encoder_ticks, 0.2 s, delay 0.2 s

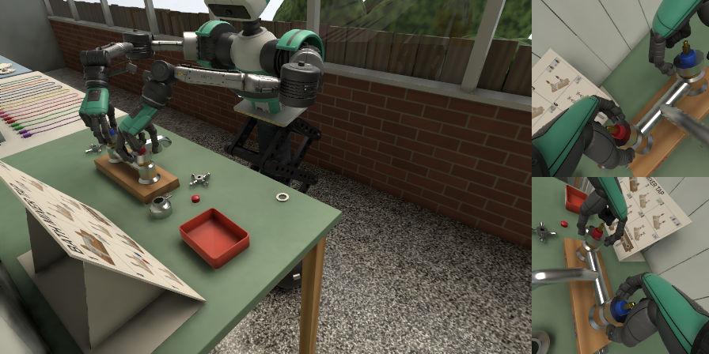R joints 109 40 -90 86 95 -59 1, 615 -91 963, -1 -2 -100, 71 70 -2, 51, tips 15 14 124, 24 80 125, 7 79 125, -10 42 58, -22 41 53. L joints 106 38 -86 94 69 -69 44, 616 88 965, 0 1 -100, -97 25 0, 51, tips 15 -13 125, 24 -78 126, 6 -79 126, -10 -41 58, -22 -40 53. Torso joints 185. Base. Camera 942 839 1380, -61 -56 -56, -66 75 -4
3289,2504,1019,3025,3125,1375,2063,51,15,14,124,24,80,125,7,79,125,-10,42,58,-22,41,53,3260,2486,1066,3117,2834,1257,2553,51,15,-13,125,24,-78,126,6,-79,126,-10,-41,58,-22,-40,53,185,0,0,2048

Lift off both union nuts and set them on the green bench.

3385,2442,911,3118,2842,1228,2802,50,15,15,124,23,80,125,7,80,125,-10,41,64,-21,40,57,3189,2469,1165,2939,3186,1287,1793,49,15,-15,124,24,-79,126,6,-79,125,-10,-41,64,-21,-39,59,184,0,0,2048
